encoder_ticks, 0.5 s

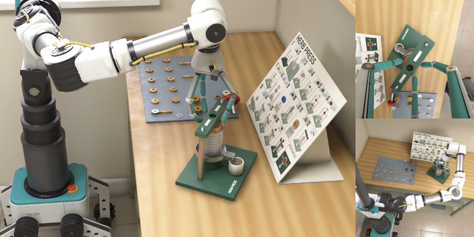R joints 127 75 -104 76 -86 105 28, 521 -535 179, 4 0 -100, -89 45 -3, 55, tips 0 -46 200, 21 15 199, -26 15 199. Torso joints 269. Base. Camera 272 -1814 1025, 11 83 -55, 99 -12 2
3496,2901,862,2912,1064,3242,2361,55,0,-46,200,21,15,199,-26,15,199,269,0,0,2048

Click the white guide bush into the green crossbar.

3526,2879,859,2892,1070,3271,2362,62,0,-42,200,29,16,200,-28,17,199,269,0,0,2048
